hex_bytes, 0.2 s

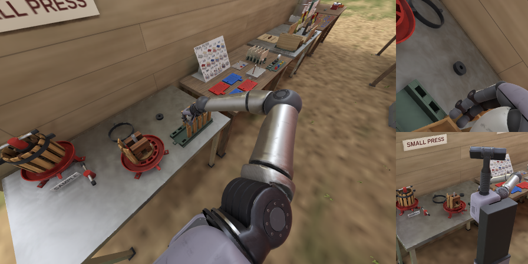R -57 554 499, 0 100 0, -74 0 67, 17, tips 13 25 105, 20 54 105, 5 54 105, -8 34 55. Base. Head -40 52. Camera 711, 0 79 61, 100 0 0

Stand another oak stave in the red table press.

7FF806835800800800E828008008008007F38008007F3800800800800800800800800800
